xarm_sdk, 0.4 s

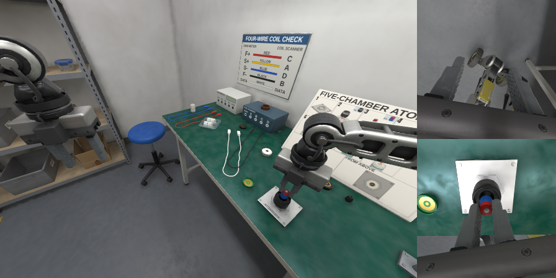R 392 -192 85, 0 0 -100, -61 -79 0, 16. L 332 332 211, -1 0 -100, 42 -91 0, 57. Base. Head 7 37. Camera 127 10 450, 80 10 -60, 12 -99 0
right.set_servo_cartesian([391.7, -192.0, 84.9, 180.0, -0.1, -37.4])
right.set_gripper_position(126)
left.set_servo_cartesian([331.7, 332.4, 211.3, -179.9, 0.3, 25.1])
left.set_gripper_position(444)
base.move(0.0, 0.0, 0.0)
head.move(6.8, 36.6)

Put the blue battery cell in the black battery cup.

right.set_servo_cartesian([392.0, -192.1, 81.6, 180.0, -0.1, -37.4])
right.set_gripper_position(0)
